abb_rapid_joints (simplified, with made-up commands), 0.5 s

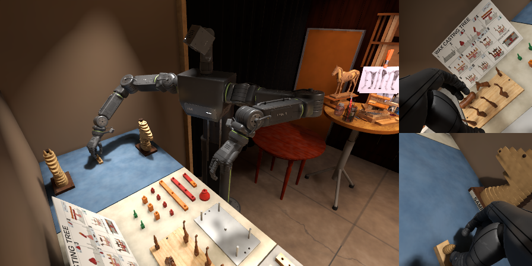R joints 40 86 -75 83 112 -20 -31, 442 -528 62, 0 0 -100, 99 16 0, 16, tips 13 19 104, 13 60 105, 5 36 62, -8 34 56, -17 33 50. L joints 124 75 -118 113 90 -56 17, 503 299 324, 0 0 -100, -92 39 0, 53, tips 12 -7 105, 20 -72 105, 5 -72 105, -8 -33 55, -18 -33 50. Torso joints 829. Base. Camera 998 506 789, -74 -44 -51, -50 87 -2
T_ROB_R: MoveAbsJ [40.2,85.6,-74.8,83.3,112.4,-20.2,-30.7], v10, fine, tool0;
T_ROB_R: g_MoveTo 15.7;
T_ROB_R: Set_thumb [12.8,19.4,104.4];
T_ROB_R: Set_index [12.8,59.5,105.2];
T_ROB_R: Set_middle [5.1,35.9,62.4];
T_ROB_R: Set_ring [-8.1,33.7,55.7];
T_ROB_R: Set_little [-17.4,32.7,49.9];
T_ROB_L: MoveAbsJ [124.1,74.7,-117.5,113.3,89.9,-55.9,16.6], v10, fine, tool0;
T_ROB_L: g_MoveTo 52.8;
T_ROB_L: Set_thumb [12.4,-6.7,104.6];
T_ROB_L: Set_index [19.6,-72.0,105.3];
T_ROB_L: Set_middle [4.9,-72.1,105.2];
T_ROB_L: Set_ring [-8.5,-33.5,55.3];
T_ROB_L: Set_little [-18.0,-32.9,50.1];
Set_torso [829.2];
Set_base [0.0,0.0,0.0];

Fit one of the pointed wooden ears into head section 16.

T_ROB_R: MoveAbsJ [37.1,81.8,-74.4,78.8,117.9,-18.2,-37.6], v50, fine, tool0;
T_ROB_R: g_MoveTo 12.7;
T_ROB_R: Set_thumb [12.4,20.6,104.9];
T_ROB_R: Set_index [12.2,58.0,105.5];
T_ROB_R: Set_middle [5.2,36.3,62.3];
T_ROB_R: Set_ring [-8.1,33.6,55.4];
T_ROB_R: Set_little [-17.8,32.7,49.9];
T_ROB_L: g_MoveTo 52.6;
T_ROB_L: Set_thumb [12.5,-6.4,104.6];
T_ROB_L: Set_index [19.6,-72.4,105.3];
T_ROB_L: Set_middle [4.8,-72.2,105.2];
T_ROB_L: Set_ring [-8.5,-33.5,55.6];
T_ROB_L: Set_little [-17.5,-32.9,49.3];
Set_base [0.1,0.1,0.0];
